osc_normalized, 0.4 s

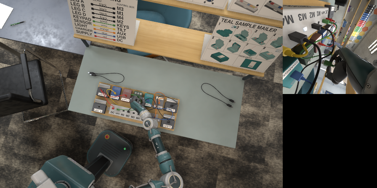R 577 -6 1002, 83 34 -44, -39 92 -2, 6, tips 18 32 107, 18 61 109, 7 46 62, -10 43 56, -22 42 50. Base. Camera 441 -127 2155, 13 10 -99, 55 -84 -1

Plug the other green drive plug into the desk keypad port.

[0.004, 0.051, -0.151, 0.012, 0.000, -0.016, 1.00, -0.008, -0.016, 0.017, -0.008, 0.018, 0.021, 0.000, 0.000, 0.000, 0.000, 0.000, 0.000, 0.000, 0.000, 0.000, 0.000, 0.000, 0.000]
